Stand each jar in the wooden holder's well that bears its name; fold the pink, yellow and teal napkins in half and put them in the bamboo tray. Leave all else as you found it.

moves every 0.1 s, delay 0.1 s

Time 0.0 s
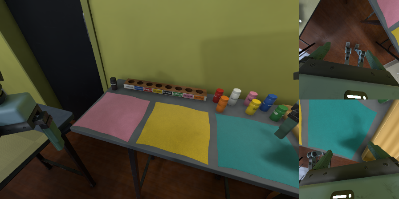C539 R607577312499600500596501527110e645525245 L437562287501600501596499527110e376519241 E484538

hold
E490501
E465504
E432508
E402512
E386514
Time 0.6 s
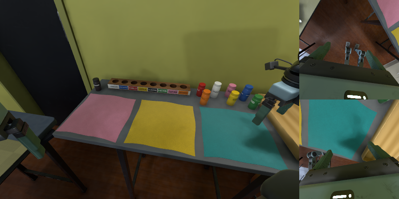C540 R591577329499600500590501543110e640524269 L427562276500600501590499543110e376519220 E474540

E389513
E411510
E445506
hold
hold
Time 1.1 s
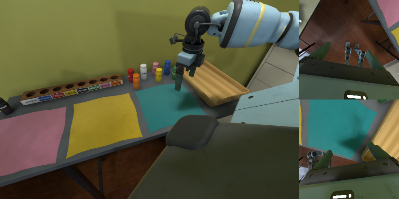C543 R533575361500600500560501580110e604523331 L413561238500600501560499580110e393517165 E447543

hold
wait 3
E503502
E521515
E552536
E585559
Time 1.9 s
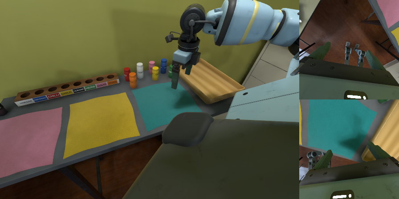C544 R533575361499600500560501580110e604523331 L413560238500600501560499580110e393517165 E447544

E609575
E614579
E598568
E565546
hold
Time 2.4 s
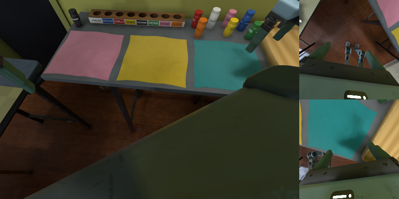C564 R593569334499600500591501540110e641517273 L429554286500600501591499540110e376511231 E476564

hold
hold
hold
hold
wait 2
B506497493
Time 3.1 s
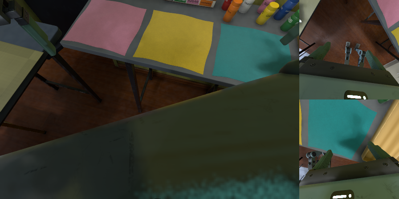C569 R604568325499600500596501529110e644515258 L435553295501600501596499530110e376509247 E483569

B518491479
B531483462
B542477450
B549473442
B549473442
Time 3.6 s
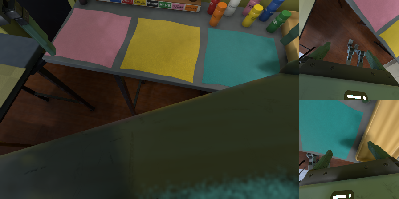C569 R604567325500600500596500529110e645515259 L435553296501600501596499529110e376510248 E483569

B544476447
B534481458
B522488472
hold
hold
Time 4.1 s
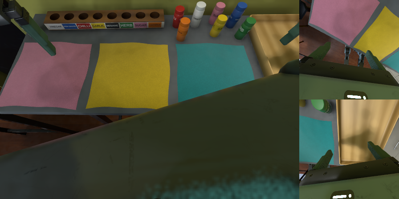C569 R604568324499600500596501530110e644515258 L435553295500600500596500530110e376509246 E483569

hold
hold
hold
hold
hold
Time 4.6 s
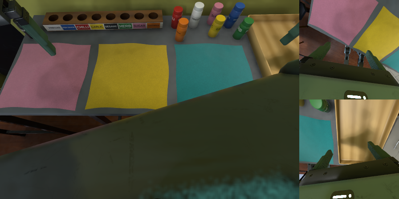C569 R604568324499600500596501529110e644515258 L435553295501600501596499530110e376509247 E483569

hold
E499489
E497464
E493434
E490413
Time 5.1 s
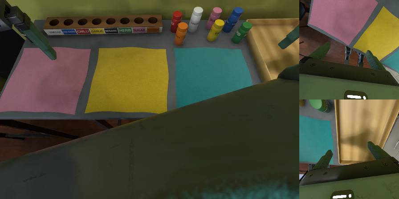C567 R604568324499600500595501530110e644516258 L435554294501600501595499530110e376510246 E482566

E490412
E492433
hold
hold
hold
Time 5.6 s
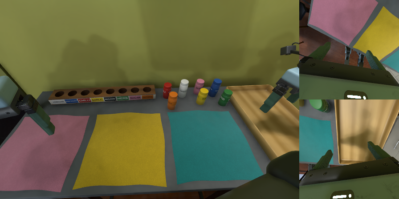C544 R600575321499600500594501534110e643523257 L432560284501600501594499534110e376517234 E480544

hold
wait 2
R499500500
R494500501501500500500
R487500501502501501494
R479500502503502501500
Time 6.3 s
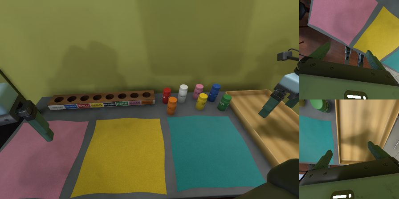C543 R599575321499600501594500534110e643524257 L432561284500600501594499534110e376517233 E480543

R472499503504502501492
R465499504505502502500
R460500504506503502493
R455500504507503502500
R453499504507503502494
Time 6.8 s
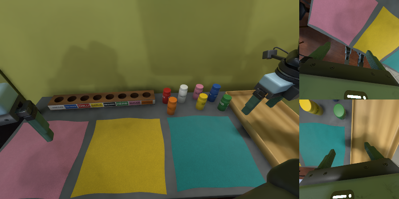C543 R583575323497600509595500530090e641533267 L432561284500600501594499534110e376517233 E480543

R453499505507503502500
R453499505507504503493e469535540
R453500505507504503500e469519536
R454500505507503502494e470506533
R454503507507503502500e470499531
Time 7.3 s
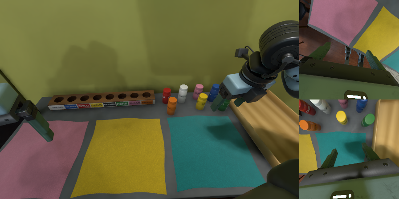C543 R558574325494597522597500524077e627553288 L432561284500600501594499534110e376517233 E480543

R456505509507503502496e470496528
R460508510507504502500e471499524
R463510512506504501497e471499522
R468511512505503501500e476503517
R473511512505502501500
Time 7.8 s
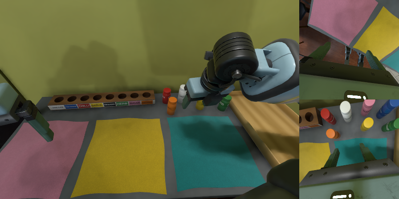C543 R536578331494594535599500517064e611553303 L432561284500600501594499534110e376517233 E480543

R478510510504502501500
R482508508503502501497
R486506506502502501500
R490504504502501500500
R494502502
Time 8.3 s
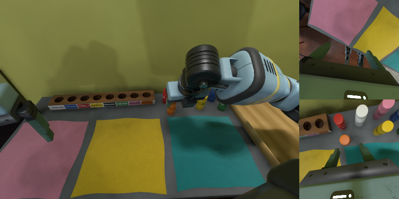C543 R524582336495591541599500513061e601556308 L432561284500600501594499534110e376517233 E480543

hold
hold
hold
R500503504500500501497
R499507508500501501495
R498511512
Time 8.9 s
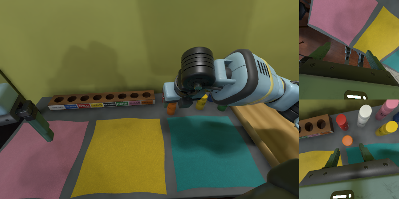C543 R523583337495591542599500512058e599557309 L432561284501600501594499534110e376517233 E480543

R497513514500500500496
R498514513
R499513511
R499511508
R500509506
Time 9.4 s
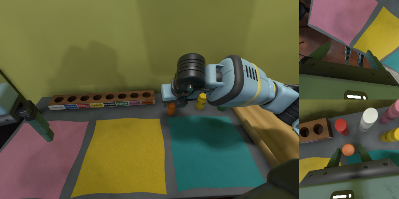C543 R521590343495591542599501512052e599559309 L432561284501600501594499534110e376517233 E480543

R500505503
R500502501500500500497
R500500500
hold
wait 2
R500500500500500500494
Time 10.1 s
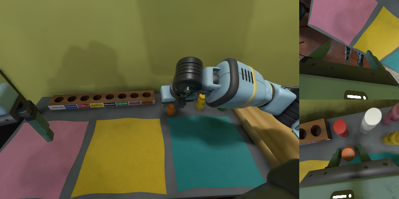C543 R521592345494591542599501512049e599560308 L432561284501600501594499534110e376517233 E480543

hold
R500500500500500500494
hold
R500500500500500500494
hold
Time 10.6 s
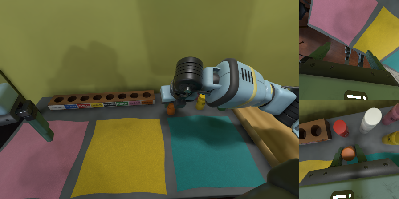C543 R521592345494591542599501512037e599560308 L432561284501600501594499534110e376517233 E480543

R500500500500500500494
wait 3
R500494500
R499488500
R498481501
R497478501
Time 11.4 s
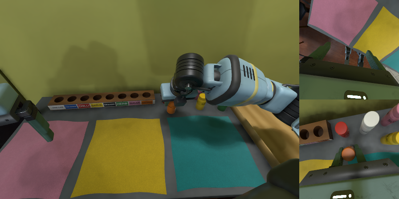C543 R521589345494591542599501512033e598559309 L432561284500600501594499534110e376517233 E480543

R492479502
R486482504
R479488506
R474493507
R471497508
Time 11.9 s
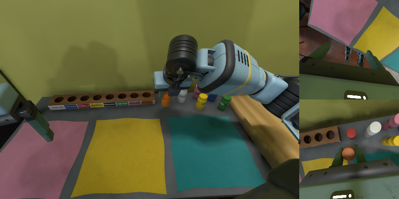C543 R514580347495591542599501512033e591555313 L432561284500600501594499534110e376517233 E480543

R471499510
R473501513
R477502516
R482504519
R487504521
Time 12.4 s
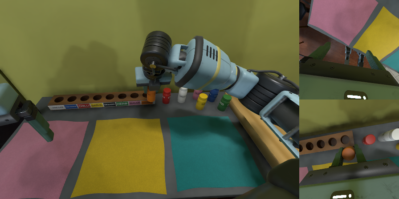C543 R500580354495591542599500512033e576554317 L432561284500600501594499534110e376517233 E480543

R492503520
R494503518
R496503514
R498503510
R499501505
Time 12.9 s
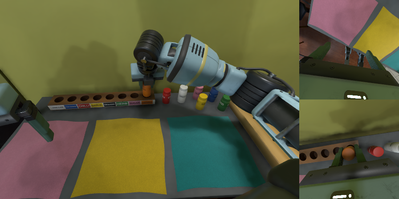C543 R496582363494591542599501512033e570553317 L432561284500600501594499534110e376517233 E480543

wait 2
R500500500
hold
R500501500
R500502499
R500504499
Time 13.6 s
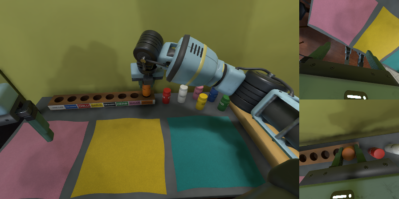C543 R496582364494591542599501512033e570553317 L432561284501600501594499534110e376517233 E480543

R500505500
R500505500
R500505500
R500505500
R500505500
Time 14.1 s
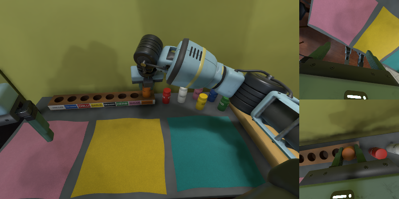C543 R496585364494591542599501512033e570555317 L432561284501600501594499534110e376517233 E480543

R500505500
R500506500
R500506500
R500505500
R500505500
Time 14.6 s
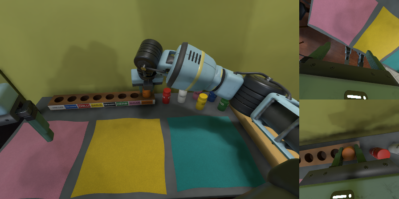C543 R496588364494591542599501512033e570556317 L432561284501600501594499534110e376517233 E480543

R500505500
R500500500
hold
hold
hold
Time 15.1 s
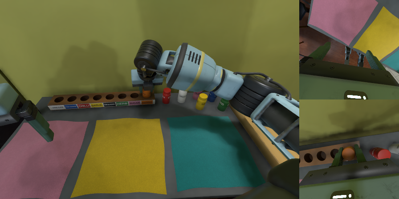C543 R496588364494591542599501512033e570556317 L432561284501600501594499534110e376517233 E480543

hold
hold
R500500500500500500510
R500500500500500500509
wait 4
R500494497
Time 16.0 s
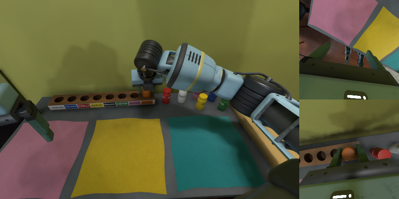C543 R496588364494591542599501512042e570556317 L432561284501600501594499534110e376517233 E480543

R500488494500500500503
R501481491
R502478489
R508477486500501500500
R515479483500501500507
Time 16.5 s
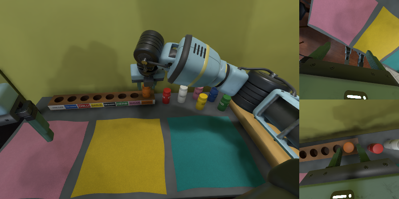C543 R497580360494591542599501512045e571553317 L432561284501600501594499534110e376517233 E480543

R525484481500501500500
R533490480500502499504e533489496
R538496479499502499500e539490493
R541498479499502500503
R542499480499502500500
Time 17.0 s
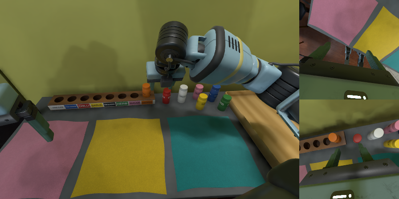C543 R513574349496590542600500509059e585549316 L432561284501600501594499534110e376517233 E480543

R542500482500502499500
R543501486500503499500
R545501490499504500500
R546501495499504500500
R547503497500504500500
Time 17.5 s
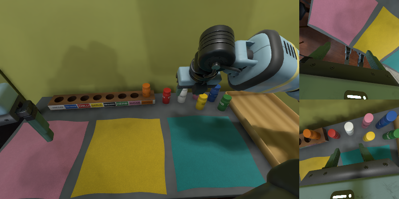C543 R536574341498591542600500504059e607548306 L432561284501600501594499534110e376517233 E480543

R546503497500504499500
R546503497500504499500
R544503498500504500500
R540504498500503500500
R535506499
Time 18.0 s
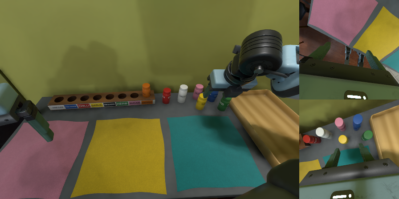C543 R560576340502590543600500496059e627545290 L432561284501600501594499534110e376517233 E480543

R530507500500501500500
R525508501
R519507501500501500500
R515507501
R511505500
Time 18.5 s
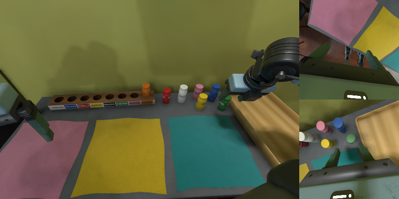C543 R574580340502591542600500495059e637541276 L432561284501600501594499534110e376517233 E480543

R506503500
hold
hold
hold
R500504503
R500509507500500500495
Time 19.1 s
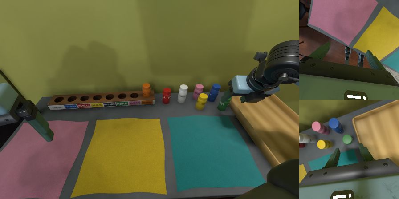C543 R576581340502590543600500494059e638540274 L432561284501600501594499534110e376517233 E480543

R501513511
R501515513500500499494
R500516512500500499496
R500516510499500500494
R501513508
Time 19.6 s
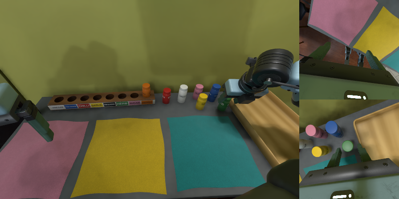C543 R576588346503591542600499494046e637542276 L432561284500600501594499534110e376517233 E480543

R501509506
R500505503
R500501501501500500500
R500500500
hold
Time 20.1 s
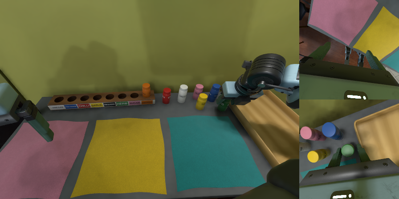C543 R576592348503591542600500494046e636544278 L432561284501600501594499534110e376517233 E480543

R500500500500500500494
hold
R500500500500500500494
R500500500500500500494
hold
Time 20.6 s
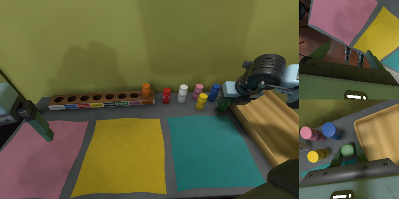C543 R576592348503591542600500494035e636544278 L432561284501600501594499534110e376517233 E480543

R500500500500500500494
hold
R500500500500500500494
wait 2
R500494499
R499487497
R497481494
